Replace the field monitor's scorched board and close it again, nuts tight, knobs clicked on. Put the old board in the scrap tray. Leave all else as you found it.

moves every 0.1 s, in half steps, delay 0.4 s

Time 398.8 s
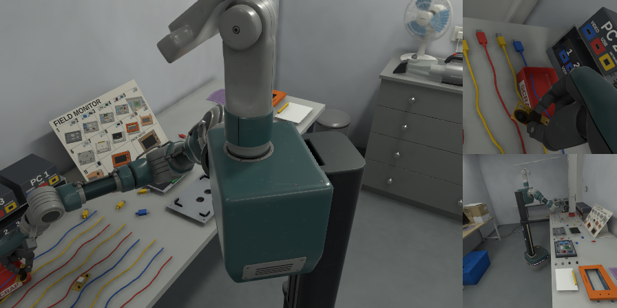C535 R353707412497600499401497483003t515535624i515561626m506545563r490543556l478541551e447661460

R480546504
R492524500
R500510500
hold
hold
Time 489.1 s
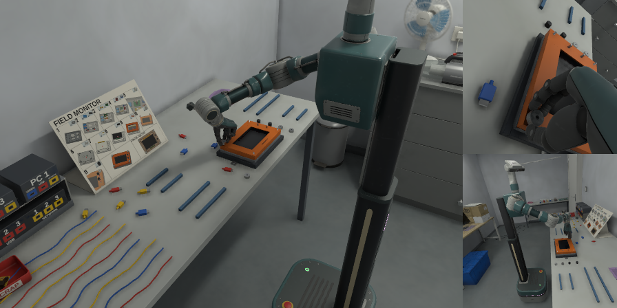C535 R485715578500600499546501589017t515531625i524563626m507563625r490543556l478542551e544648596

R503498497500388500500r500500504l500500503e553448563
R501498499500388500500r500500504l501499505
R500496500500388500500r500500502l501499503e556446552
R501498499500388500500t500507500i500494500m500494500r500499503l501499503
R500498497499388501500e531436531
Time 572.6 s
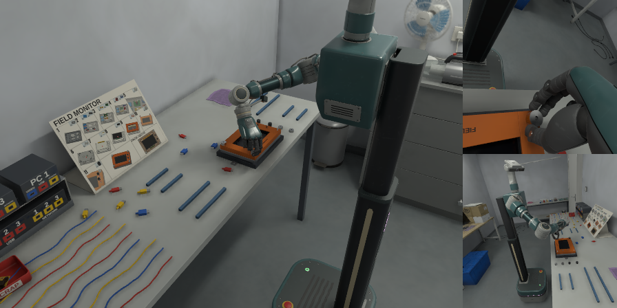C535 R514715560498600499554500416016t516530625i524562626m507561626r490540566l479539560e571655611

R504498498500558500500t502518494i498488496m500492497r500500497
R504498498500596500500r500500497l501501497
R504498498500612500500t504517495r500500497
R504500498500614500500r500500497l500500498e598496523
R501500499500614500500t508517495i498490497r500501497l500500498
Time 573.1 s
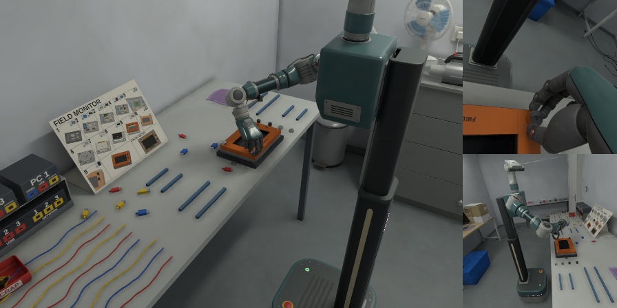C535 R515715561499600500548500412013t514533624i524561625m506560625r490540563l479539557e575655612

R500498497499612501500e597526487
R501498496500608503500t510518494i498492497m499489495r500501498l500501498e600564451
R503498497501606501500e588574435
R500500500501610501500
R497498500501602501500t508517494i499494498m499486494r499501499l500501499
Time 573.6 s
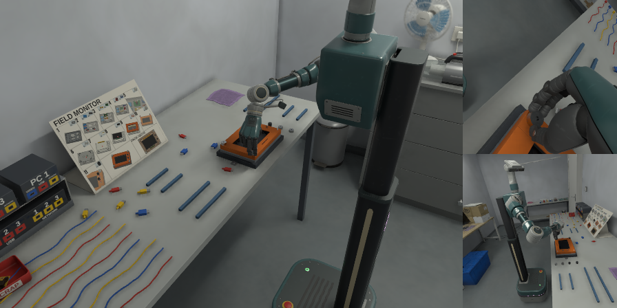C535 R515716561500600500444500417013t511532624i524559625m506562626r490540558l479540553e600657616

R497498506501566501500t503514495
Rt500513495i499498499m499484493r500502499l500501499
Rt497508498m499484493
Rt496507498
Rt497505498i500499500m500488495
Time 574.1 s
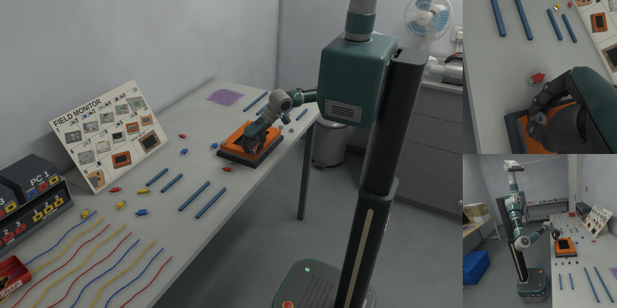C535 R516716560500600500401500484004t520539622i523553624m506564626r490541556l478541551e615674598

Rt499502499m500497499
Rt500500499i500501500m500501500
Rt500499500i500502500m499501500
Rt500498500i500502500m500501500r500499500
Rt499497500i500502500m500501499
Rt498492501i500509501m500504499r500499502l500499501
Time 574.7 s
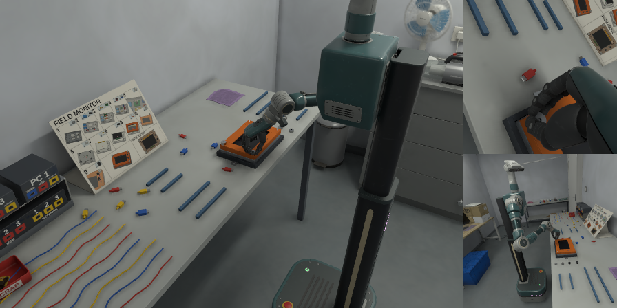C535 R516716560500600499401500489005t521539622i523554624m506565627r490543556l478542551e615674598

Rt496490502i500512501m500504499r500499504l501497503
Rt496491502i500514501m500502499r499501505l501498505
Rt497494501i499509500m500499499r500499506
Rt498497501i500502501m500498500r500500504l500500502
Ri500498500l500500503
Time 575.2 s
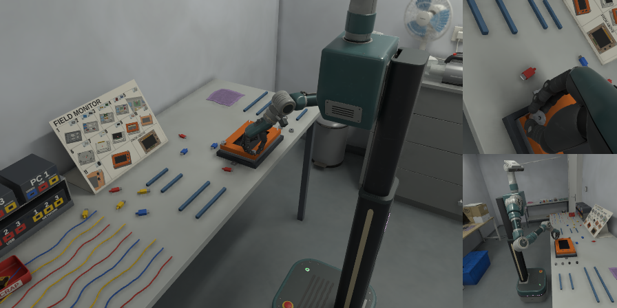C535 R516716561500600500401500490020t519532623i524564625m506570626r490541558l478540552e615674598

Rt499499500r500500502
Ri500498500
Rl500500502
R503494500t499498500i500501501m500502500r500499501
R512476511500496500500i500502500r500499501
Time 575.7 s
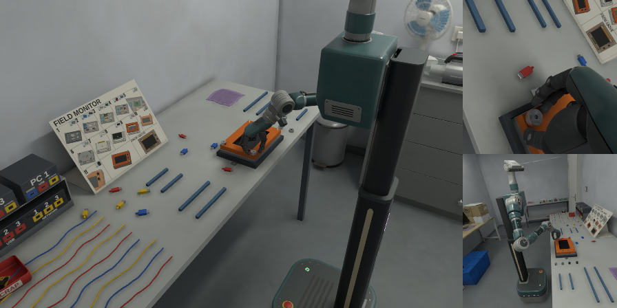C535 R516716561500600501401500489028t516525624i524569625m506569626r490541565l478539558e615674598

R522462529500492500500
R542474555500490500500t500499500
R557490577500488500500
R567500587500486500500
R565500588500486500500
R564500587500486500500
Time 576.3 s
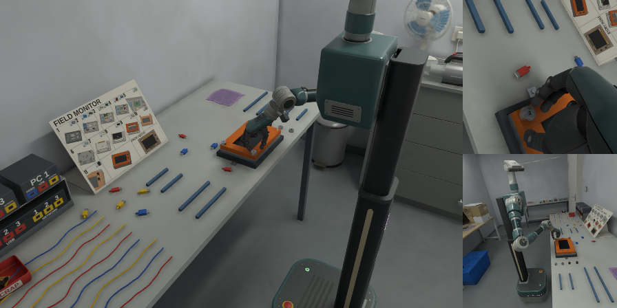C535 R520710568500600501401500485032t515524624i524570625m506571626r490540566l478539560e620667605

R564500587500486500500
R565500585500486500500
R565500585501486499500
R564498587501486499500
R561500584500486500500
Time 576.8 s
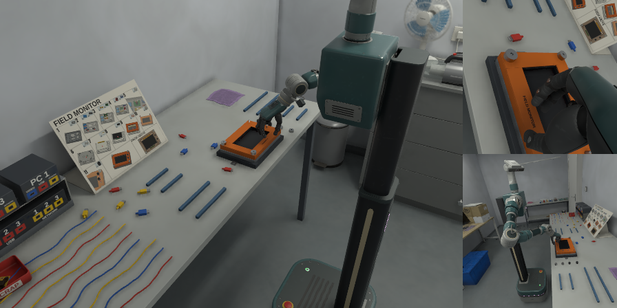C535 R537710592499600501404499472032t515523624i524571625m506571626r490540566l478539560e636636618

R561512581500486500500
R558528576500484500500
R542550555500482500500
R524564530500484500500
R510554510500490500500
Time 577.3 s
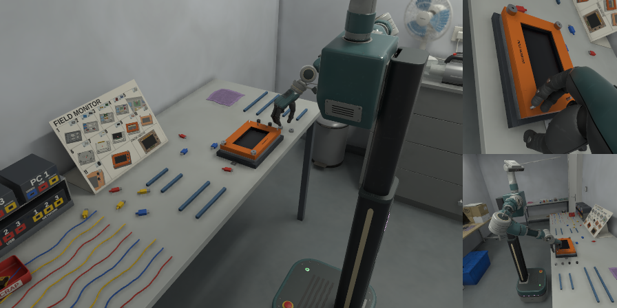C535 R554711616499600501408500460032t515523624i524571625m506571626r490540566l478539560e640614621

R504530504500494500500
R501510499
hold
hold
hold
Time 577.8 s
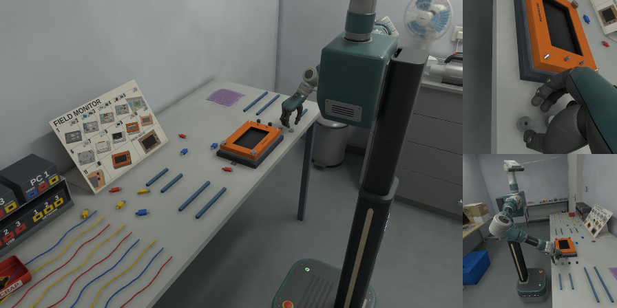C535 R560723625498600501413499451032t515523624i524571625m506571626r490540566l478539560e639623620

R500508497
R500518497
R500518497
R500514497
R500510497
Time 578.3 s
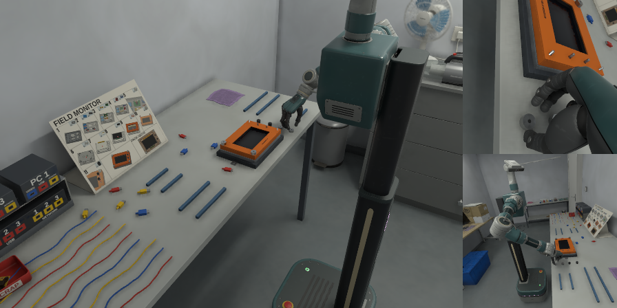C535 R560725625499600501413499450032t515523624i524571625m506571626r490540566l478539560e639624620

R500510497
hold
hold
hold
Rt500505500i500495500m500495500
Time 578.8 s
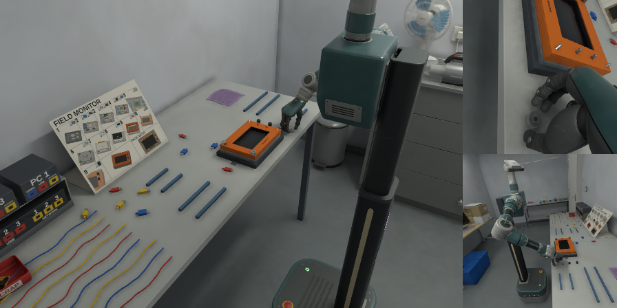C535 R560729625499600501413499450032t515523624i524571625m506571625r490540566l478539560e639628620

hold
Rt500505500i500495500m500495500
Rt500505500i500495500m500494500
Rt500505500i500495500m500495500
Rt500505500i500495500m500494500
Rt500506500i500495500m500494500
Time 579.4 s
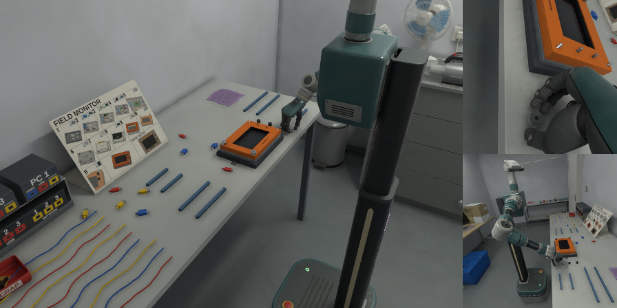C535 R560729625499600501413499450023t515527625i524565625m506565626r490540566l478539560e639628620

Rt500501499i500495500m500500499
Rt500507498i500498499m500497498
Rt501514496i499496498m500494497r500501498l501500498
Rt502520494i498494497m500491496r500500497
Rt502520494i498493497r500500497l501501497
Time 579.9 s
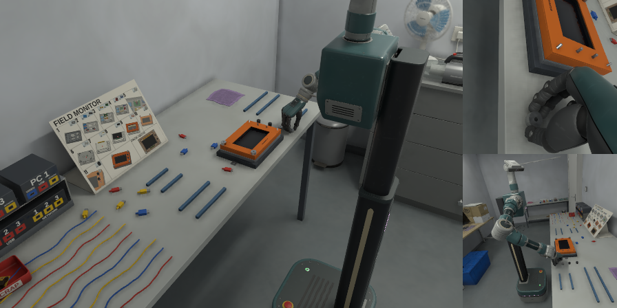C535 R560729625499600501413499450016t515529625i524559626m506561626r490540566l478539560e639628620

Rt502516495i499494498m499492497r500500497
Rt501514496i499495498r500500497l501500498
Rt501513496m500493497r500500497l500500498
Rm500493497r500500497l500500498
Ri499495499l500500498
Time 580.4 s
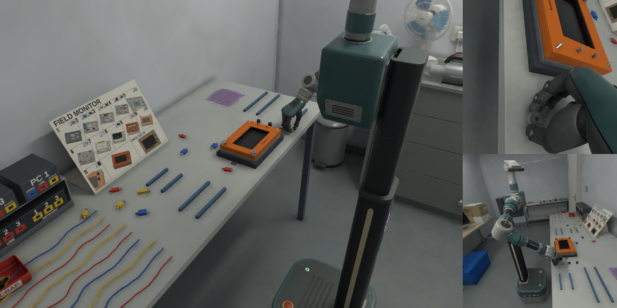C535 R560729625499600501413499450013t515531624i524559625m506560626r490540562l479540556e639628620

R500484497500484500500r500501497l500501498
R500456497500456500500
R499432499500428500500t501514496i499494498m500492497l500501498
R498426496500408500500r499501499
R491432489500400500500t501516496i499493498l500501499
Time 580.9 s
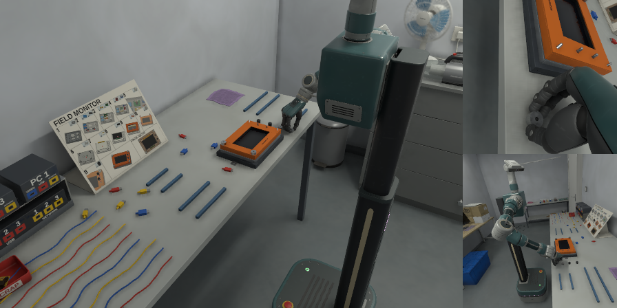C535 R560727625499600500418499443014t515531624i523560625m506560626r491541558l479540553e639628620

R482444481501398499500t501517495m499490496r499502499
R469462466500398497500t502518494i499492497
R454482452500398497500
R446494444501398499500
R443498441501398499500e392548498
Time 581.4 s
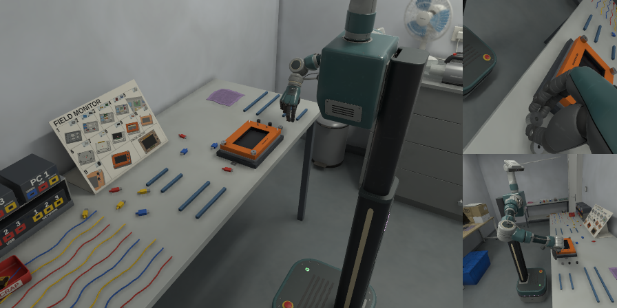C535 R558711623497600500479500402013t515531625i524559625m506561626r490542556l478542551e631633621

R451504447501404499500e398520504
R463514460500416500500e414496507
R479518475500440500500e438486508
R491512486500468500500e465488505
R498504493500488500500e485494502
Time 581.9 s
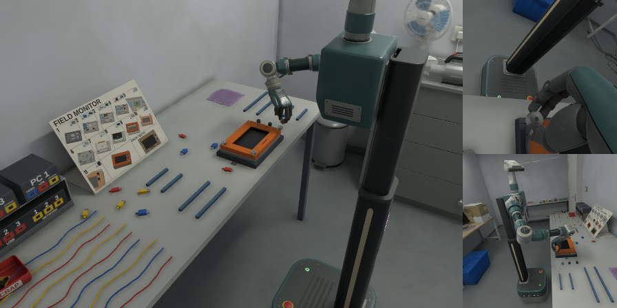C535 R546709609499600499565500424013t515532624i524559625m506560626r490543556l478542551e605647622

Rt500512497i499495499m500492497
R500500497
hold
Rt501513496
hold
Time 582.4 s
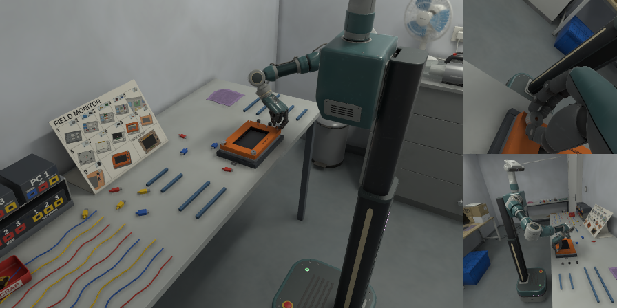C535 R543712606499600499585500447013t515531625i524559625m506560626r490543556l478542551e597645623

R501502496
R501504496
R500506497
R500504497
R501504499
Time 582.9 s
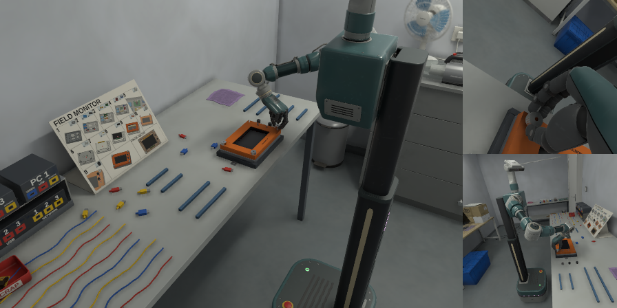C535 R542713606499600499584500446013t515531625i524559626m506560626r490543556l478542551e597645622

R501506499
R501506496
R501504496
Rt501515496i498495498
Rt501517495i498494498m500492496
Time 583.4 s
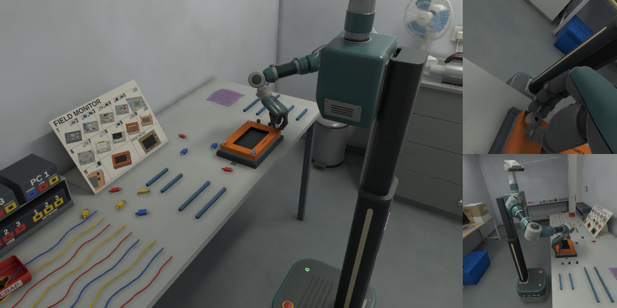C535 R542715606499600499584500446013t515531625i524559626m506560626r490543556l478542551e596646622

Rt502519494i499494497m500491496
Rt502520494
R500500497500524500500i499493498m499491496
R501500496500568500500
R503500497500600500500
R501500496500612500500
R501502496500614500500e579474506
R501502496500614500500
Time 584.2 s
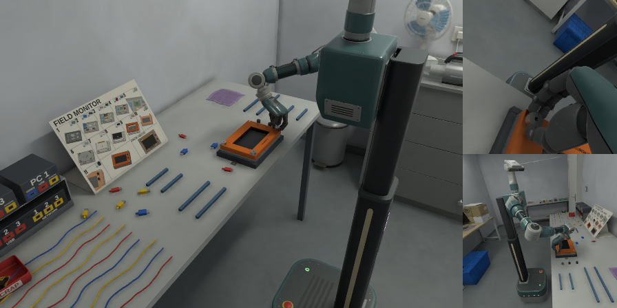C535 R542715606499600499577500436013t515531625i524559625m507560626r490543556l478542551e600646622

R500500497500614500500
R500500497501614501500
R501500499500608503500
R501500499500596503500
R501502499501588501500
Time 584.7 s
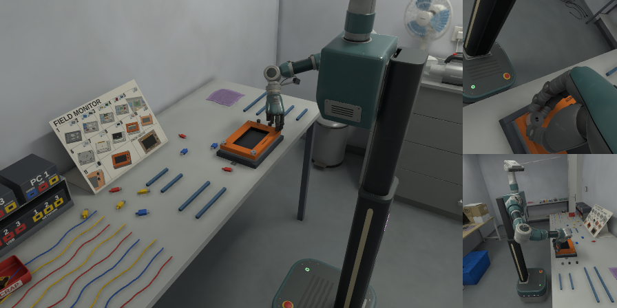C535 R542715606499600500487500401013t515531625i524558625m506560625r490543556l478542551e620639623

R501502499501576501500
R501500499501562501500
R501500499500552500500
R500502497500550500500
R501502496500552500500e521514487
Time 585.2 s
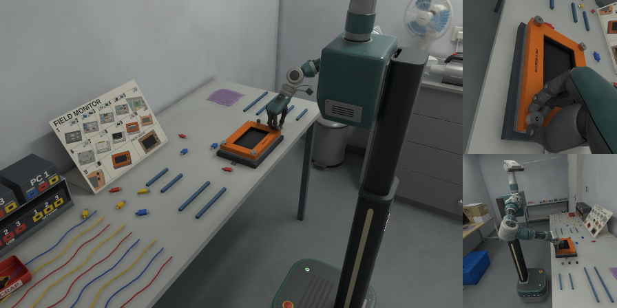C535 R542715606500600501414500448013t514532625i524559625m506561626r490543556l478542551e634627622

R501500496500558500500
R500502497500560500500e526542475
R500502497501562501500
R500500497503580500500
R499500499501600499500t504518494i498492497m499489495
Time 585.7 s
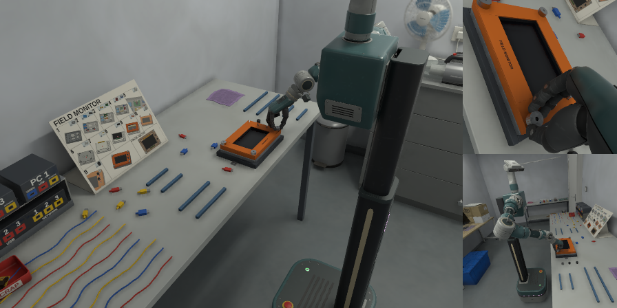C535 R542715607500600500400500495012t514532625i524559626m506561626r490543556l478542551e638628620

R500500500500612500500
R500500500500614500500t503516495i498494497m500491496e463640416
R500500500501614499500t500507498i499497499m500497499
R501500499501608499500t499500500i501500500m500501500e419616419
R501500496501540499500t499499500i501501500m500502500
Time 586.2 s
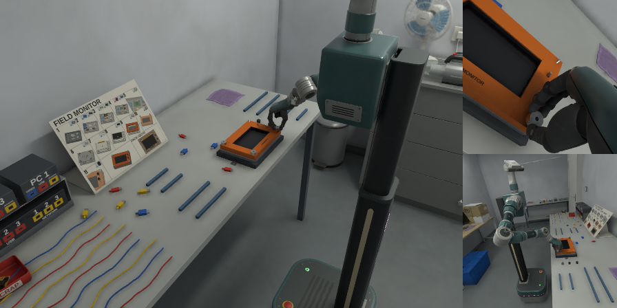C535 R542715607500600500422500563012t515532625i524559625m506560625r490543556l478542551e641652607

R501500496501452499500t500499500i500502500m500502500
R506500497500400497500t500498500i500502500m500502500
R506498497501388499500t500496499i500505500m500504500e561358590
R500498494500386500500i499506500m500504500r500499502l500500503
R498500493499386499500t500498500i499505500r500498506l501498505
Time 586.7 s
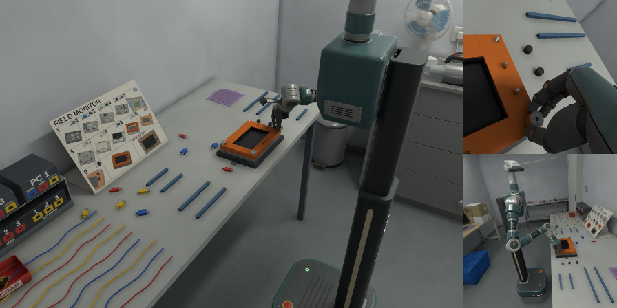C535 R542716607500600500470500595017t515529625i524560625m506563626r490543556l478542551e633669596

R500498494497404500500i499502500r500499504l500499503
R501496499499426501500t500501500r501497504l501498504
R501498499499440501500i500499500r500498504
R500498500499444501500l501499503
R500498500499446501500r500500502
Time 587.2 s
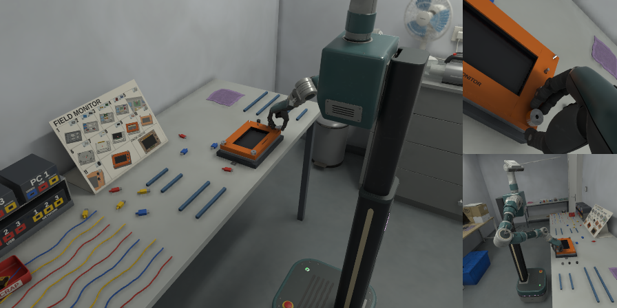C535 R543716607501600502406500535026t515526624i524568626m506567626r490541560l478541555e641636616

R500498500500448500500r500501502l500500502
R500498497500450500500l500500501
R500498497500450500500
R500500494500444500500
R498498496500430500500
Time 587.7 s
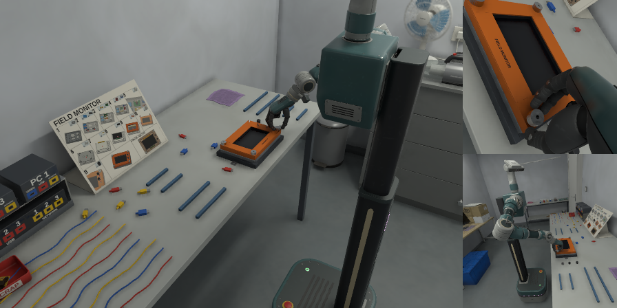C535 R543715607500600501402500482025t515527624i524567626m506567626r490539565l479539559e636627621

R498498496499418501500
R498498496499406501500
R498498496500394500500
R498498496500388500500e418552503
R500500497501386499500
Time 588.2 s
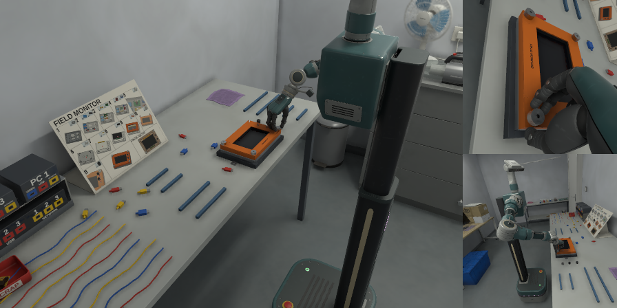C535 R542715607499600500431500428025t515527624i524567625m506567626r490540566l479539560e631633622

R499500499503386500500e410528503
R500500497501388499500i500499500m500498500
R501498499501388499500t500504500i500495500m500494500
R501500499503388500500i500495500e431506498
R500500497503418500500t500504500i500494500m500494499
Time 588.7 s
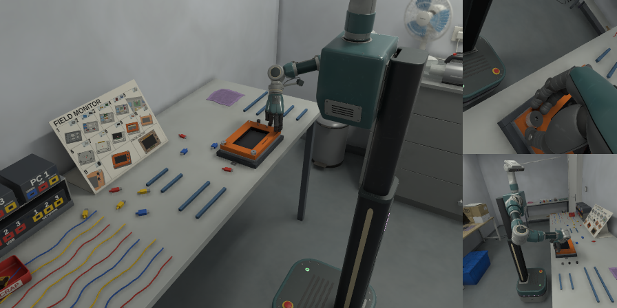C535 R542715606498600499513499401025t515527624i524567625m506567626r490540566l479539560e610645622

R500500497504464498500t500504500i500494500m500494500
Rt500501499i500498499m500499499
R501500501501500499500t501507498i499495498m500497498r500500499l500500499
Rt501515495i498493497m500494496r500500497l501500497
Rt502518494i498491497m500492496
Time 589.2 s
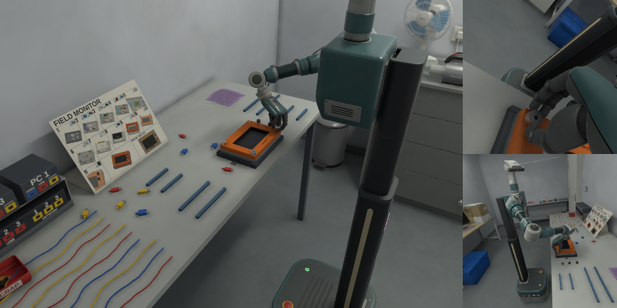C535 R542715606499600499584500446016t515530625i524562626m506560626r490540566l479539560e596647622

R501498499501532501500t502516495r500500497l501501497
R504498498501578501500r500500497
R504500498500606500500l500500498
R504500498500612500500r500500497l500500498
R503498497501614501500e584472504
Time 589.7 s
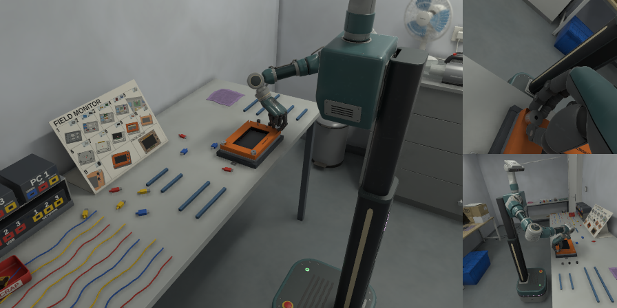C535 R542715606500600499583500445013t515532624i524561625m506560625r490540563l479539557e597647622

R503498497501614501500r500501497l500501498
R503500497499614501500
R504498498499614501500
R504498498501606501500t505516495r500501499l500501498
R503500497501596501500
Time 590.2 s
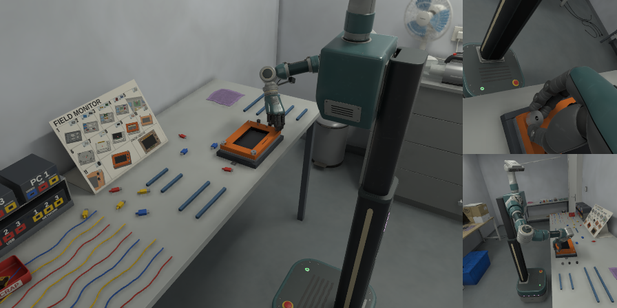C535 R542715606499600500493500400013t513532624i523560625m506560625r490540559l479540553e617642622

R503500497501586501500
R503498497500572500500t505515495r499501499
R503498497500558500500
R503500494500552500500
R503498494501552501500
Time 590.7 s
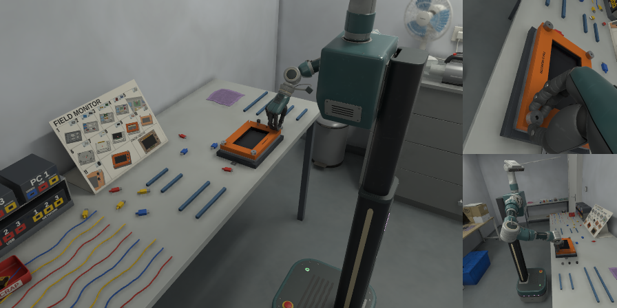C535 R542715607500600501417500445013t514533623i524561625m506561625r490541557l478542551e633629622

R503498491500554500500e524512486
R501500493500556500500e529538475
R501500493501560501500
R500498494501566501500
R500498494500584500500
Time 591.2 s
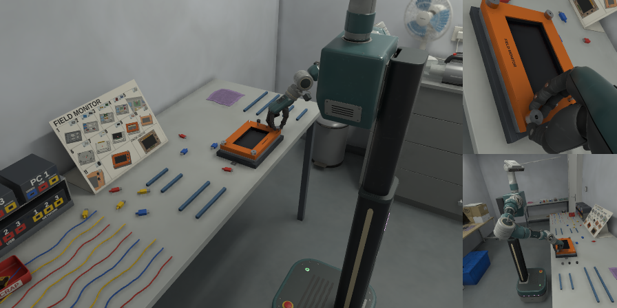C535 R542715607500600501400500492013t515533623i524561626m506561625r490542556l478542551e637627620

R498498496500602500500
R498498496501612501500
R498498496503614500500t502511497i499493498m500494498r500501500
R497498497501614499500t500504499i500498499m500498499e427634405
R497498497500600500500t500499500i500501500m500501500r500499500
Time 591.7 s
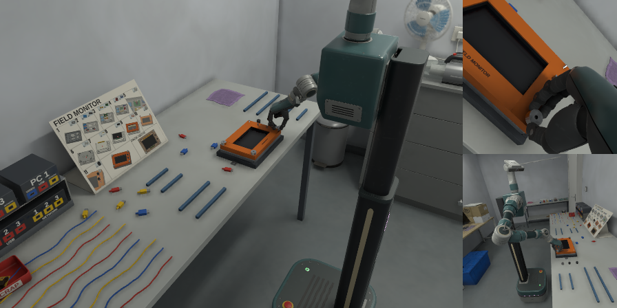C535 R543715607500600500413500550013t516533624i524561625m506560625r490542556l478542551e642648609

R497498497501522499500i500502500m500502500r500499500
R500498497501440499500t501499500i500503500m500502500e550438552
R504498498501396499500t500498500i500503500m500502500
R503498497500388500500t500498500i500503500m500503500
R500498494499386501500t500498500m500502500
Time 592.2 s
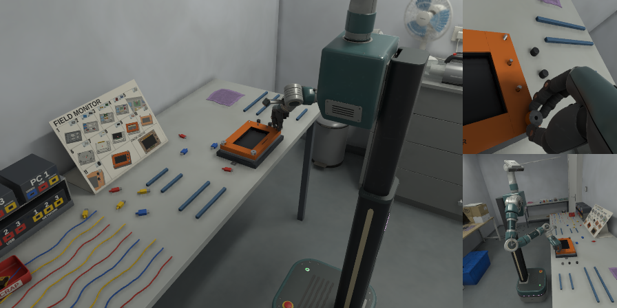C535 R543716606500600500482500598016t515531624i524562625m506562625r490542556l478542551e630675589

R500498494499388501500t500499500i500502500m500502500r500498502l500499501
R500498497499406501500r500499506l501498505
R499498499499424501500t499499500m500501500l500499504
R500498497499434501500r500500504
R500498500499438501500r500499503l500500502
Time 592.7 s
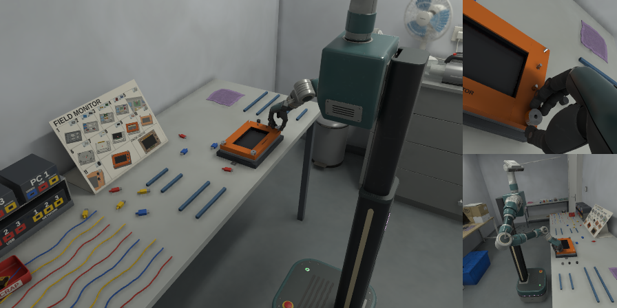C535 R543716606501600501408500540022t516528624i524566625m506565625r490541557l478541551e643642612

R501498501500444500500r500500502
R500498500500448500500r500500502
R500498497500450500500r500500502l500500502
R500498494499446501500r500500502
R500498494500430500500
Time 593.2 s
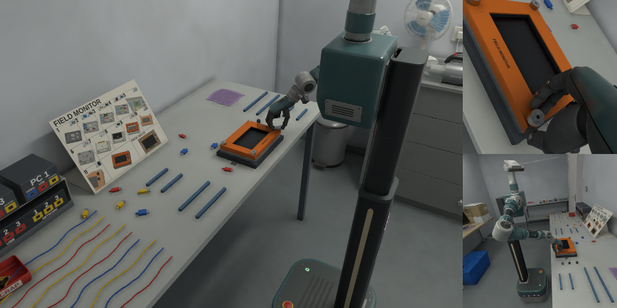C535 R543715607500600501401500484024t515527624i524567625m506566625r490540563l478540556e637628620

R497498494500416500500l501500501
R496498496499404501500
R498498496499394501500
R500498497500388500500l500499501e418552503
R500500497501386499500
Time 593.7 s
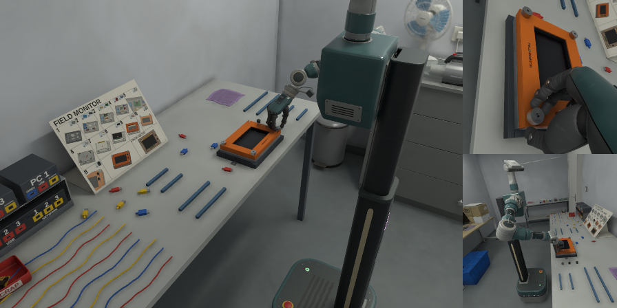C535 R543715607500600501424500435024t515527624i524567625m506566625r490540566l478540558e631634621

R499500499501388499500e407528503
R500500497501388499500t500499500i500499500
R500498497503386500500t500504500i500495500m500495500
R501500496503386500500e429504500
R501500499504416498500i500495500m500495500
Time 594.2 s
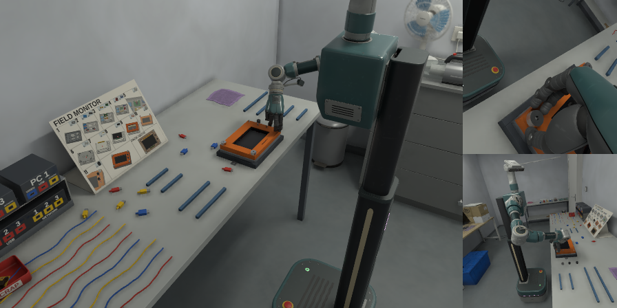C535 R542715606498600499511499401024t515527624i524567625m506566625r490540566l478539559e611646621

R500500500503460497500t500503500i500495500m500495500
R501500499501490499500t500499500i499499500m501500500
Rt500505499i499497499m500498499r500500499l501500499
Rt501512496i498494497m500495497r500500497l501500497
R501500499500528500500i499494498
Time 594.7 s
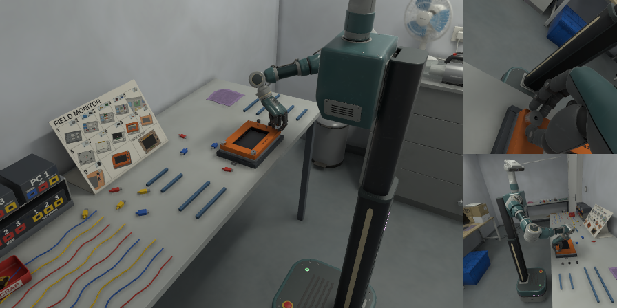C535 R542715606499600499584500445016t515531624i524562626m506561625r490540566l478539560e596647621

R501500499500572500500t501511497i499494498m500494498r500500497l501500497e537490507
R504500498501604501500r500500497
R504498498501612501500t501511497m500493497r500500497l501501498
R504500498500614500500t502513496i499493498m500492497r500500497l500500498
R503500500500614500500t503515496i499492498r500500497l500500498
